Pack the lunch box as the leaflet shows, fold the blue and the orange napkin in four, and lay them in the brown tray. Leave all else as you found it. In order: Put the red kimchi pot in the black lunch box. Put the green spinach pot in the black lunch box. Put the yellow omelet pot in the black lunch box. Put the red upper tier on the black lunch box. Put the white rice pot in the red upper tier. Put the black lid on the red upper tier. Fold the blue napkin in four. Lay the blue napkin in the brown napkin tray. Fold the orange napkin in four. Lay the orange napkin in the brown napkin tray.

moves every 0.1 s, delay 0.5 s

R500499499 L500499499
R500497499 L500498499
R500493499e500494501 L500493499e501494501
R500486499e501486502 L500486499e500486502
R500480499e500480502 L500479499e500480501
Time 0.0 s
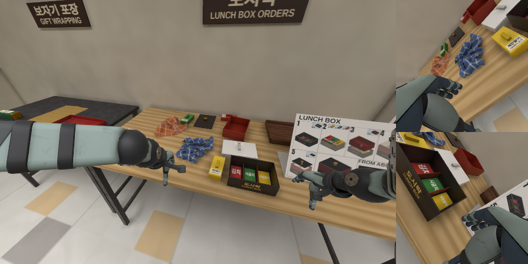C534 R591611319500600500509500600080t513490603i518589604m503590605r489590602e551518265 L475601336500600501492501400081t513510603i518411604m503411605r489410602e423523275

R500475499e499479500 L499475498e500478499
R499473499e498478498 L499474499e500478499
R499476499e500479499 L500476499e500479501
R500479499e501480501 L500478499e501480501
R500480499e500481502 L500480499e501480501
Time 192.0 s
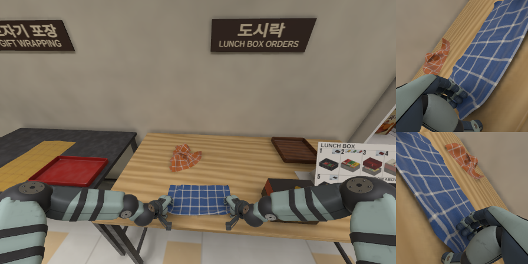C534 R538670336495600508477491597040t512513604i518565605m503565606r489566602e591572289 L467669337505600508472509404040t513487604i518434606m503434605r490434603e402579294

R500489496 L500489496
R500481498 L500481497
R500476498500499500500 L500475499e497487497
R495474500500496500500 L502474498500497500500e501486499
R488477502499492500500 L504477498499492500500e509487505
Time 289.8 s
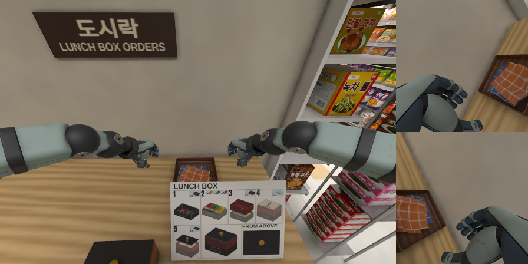C534 R537598348495599513465486593040t513513604i518565606m504566605r490566602e595538270 L457598348505599513467514407040t512487604i518434605m503434605r489434602e404531267

hold
hold
hold
hold
hold
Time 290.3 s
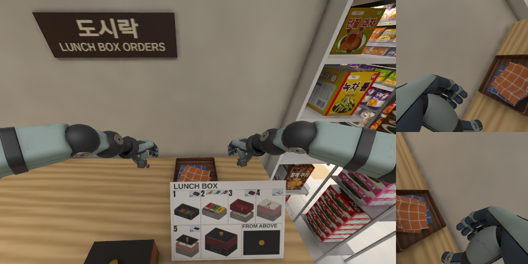C534 R537598348495599513465486593040t513513604i518565606m504566605r490566602e595538270 L457598348505599513467514407040t512487604i518434605m503434605r489434602e404531267

done
